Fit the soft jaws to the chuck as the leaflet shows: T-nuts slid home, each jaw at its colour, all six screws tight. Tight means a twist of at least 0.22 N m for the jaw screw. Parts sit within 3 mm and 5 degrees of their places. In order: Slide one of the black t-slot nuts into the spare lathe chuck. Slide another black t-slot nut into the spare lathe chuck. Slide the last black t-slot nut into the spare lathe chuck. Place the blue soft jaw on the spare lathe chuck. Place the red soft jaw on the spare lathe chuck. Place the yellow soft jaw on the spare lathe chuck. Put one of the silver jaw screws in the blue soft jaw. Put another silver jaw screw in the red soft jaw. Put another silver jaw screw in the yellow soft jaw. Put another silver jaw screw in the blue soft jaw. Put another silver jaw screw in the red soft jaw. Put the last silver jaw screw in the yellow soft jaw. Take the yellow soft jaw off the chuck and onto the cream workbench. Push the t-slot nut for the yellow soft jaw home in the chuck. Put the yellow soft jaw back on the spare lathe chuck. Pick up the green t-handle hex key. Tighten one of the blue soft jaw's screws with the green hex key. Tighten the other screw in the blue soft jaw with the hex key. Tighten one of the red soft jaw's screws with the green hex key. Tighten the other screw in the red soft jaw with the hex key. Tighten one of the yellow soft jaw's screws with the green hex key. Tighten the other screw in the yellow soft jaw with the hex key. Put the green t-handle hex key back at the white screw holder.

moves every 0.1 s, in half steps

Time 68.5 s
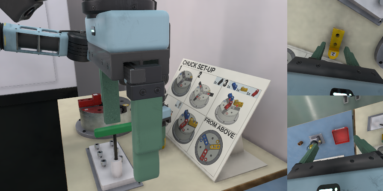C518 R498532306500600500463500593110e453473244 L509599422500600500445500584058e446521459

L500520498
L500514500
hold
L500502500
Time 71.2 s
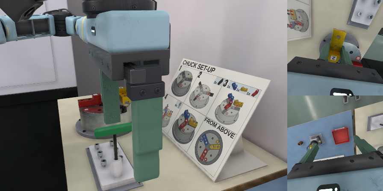C518 R498532306500600500463500593110e453473243 L479568454501600500410501457032e416501497

L454498551500426502500e447494532
L469498534500446500500e463494521
L481500520500466500500e476498512
L492500510500482500500e491500506
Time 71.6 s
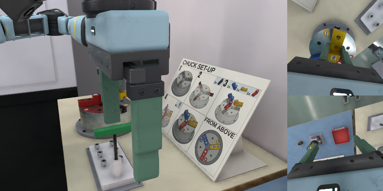C518 R498532306500600500463500593110e453473244 L472568462500600500436500423032e407500502

Le498498500
hold
hold
L500516500
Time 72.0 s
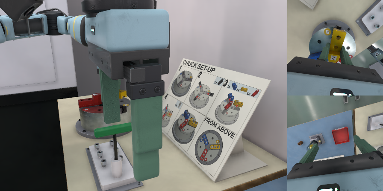C518 R498532306500600500463500593110e453473244 L472568463500600500438501421032e407500502

L500528500
L498532500
L500528502
L500522500
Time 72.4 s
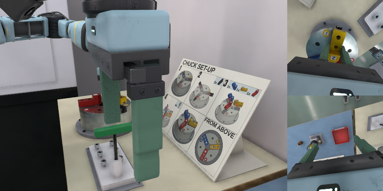C518 R498532306500600500463500593110e453473244 L472575463500600500438500422032e407503502

L500516500
L500512500
L500512500
hold
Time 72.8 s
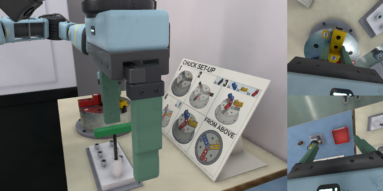C518 R498532306500600500463500593110e453473244 L471578463500600500438501422032e407505502

L500502500
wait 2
L500502500500500500514
L500500500
hold
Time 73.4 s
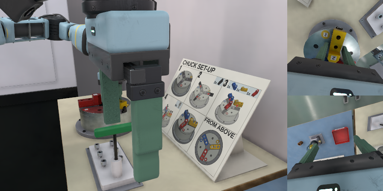C518 R498532306500600500463500593110e453473244 L471578463500600500438500422046e408505502

L500494500
L500486500
L500474500
L500454498
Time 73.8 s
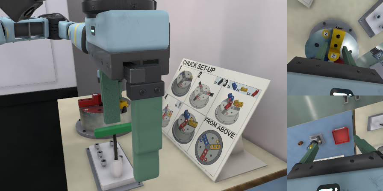C518 R498532306500600500463500593110e453473244 L471575463500600500438500422046e407503502

L499438496500496500496
L501444484498482500500
L502462467498468500496e516476489
L504490444500450502500e531484482
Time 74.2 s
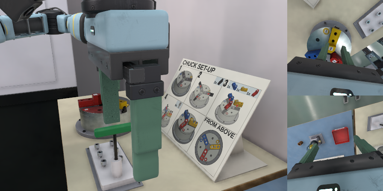C518 R497532306500600500463500593110e453473244 L472564459500600500449500414038e408498502

L505514426500436502497e546498474
L505546414500430500500e555514468
L506566408500426500497
L508578405500424500500
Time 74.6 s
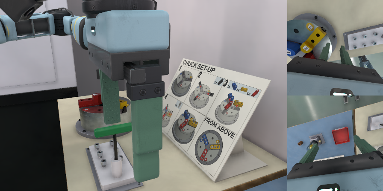C518 R498532306500600500463500593110e453473244 L473572441500600500499500400032e420501494

L508580407500426500500
L506570418498430500500
L504552432498438498500
L502534455500456498500
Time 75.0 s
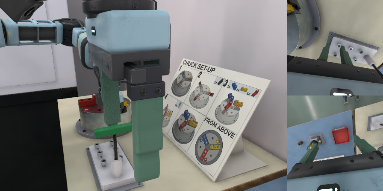C518 R498532306500600500463500593110e453473244 L474587422500600500549500413032e432510483

L501522473500472500500
L502510487500486500500
hold
hold
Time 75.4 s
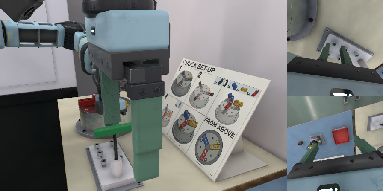C518 R498532306500600500463500593110e453473244 L474590419500600500560500420032e434512481

hold
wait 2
L496510501
L494522499
L496528499
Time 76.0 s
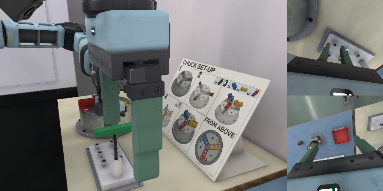C518 R498532306500600500463500593110e453473244 L474592419500600500560500420032e434514481

L498526500
L500520500e501504496
L500514500
hold
